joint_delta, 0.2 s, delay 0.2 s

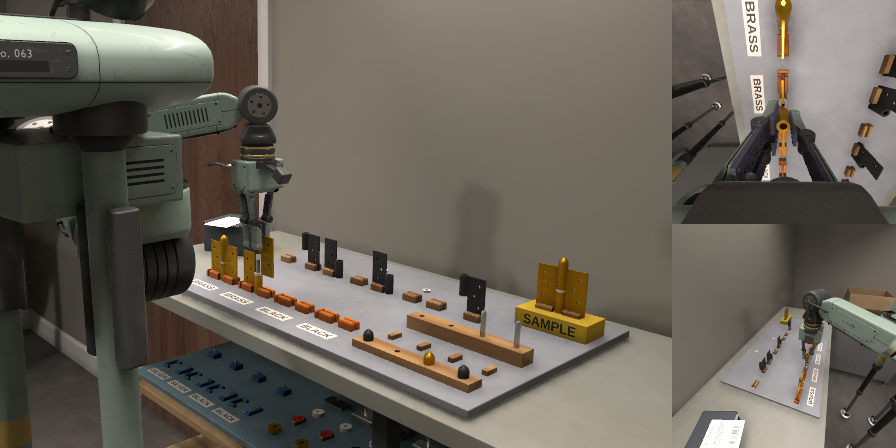R joints -87 106 69 117 66 100 60, 586 161 122, 0 0 -100, 99 -10 0, 14. Torso joints 618. Base. Camera -294 -798 425, 74 64 -21, 66 -75 2

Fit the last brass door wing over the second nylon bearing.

R499493509507509493498487
